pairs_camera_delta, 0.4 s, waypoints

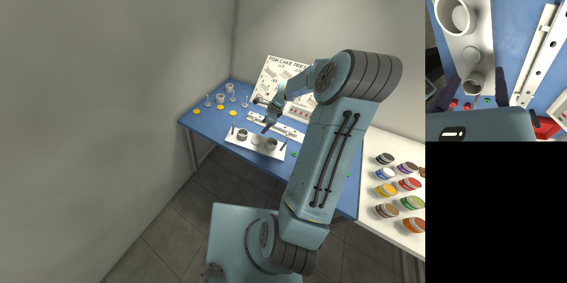R 270 -105 742, -21 55 81, 25 -76 59, 67. Camera 637, 0 -61 -79

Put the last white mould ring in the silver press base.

position x=-76 y=-98 z=+91 rotation rx=+5.9 ry=+4.7 rz=+25.7
